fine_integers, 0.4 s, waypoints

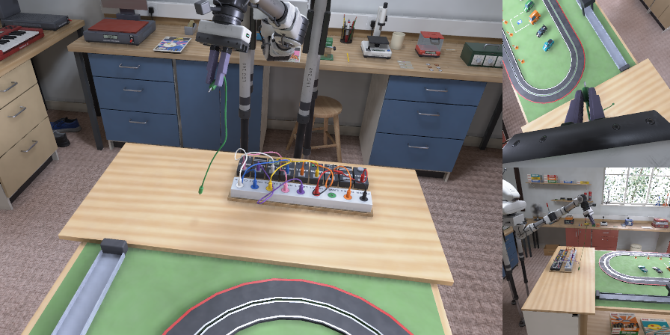R 951 -84 527, 47 -13 -87, -27 -96 0, 12. Base. Camera 1771 115 890, -80 -11 -58, -15 99 2
95091,-8376,52690,29497,-4055,7753,1178,0,0,0

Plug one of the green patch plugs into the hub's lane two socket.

95051,-8352,52732,29493,-4056,7754,0,716,6295,10
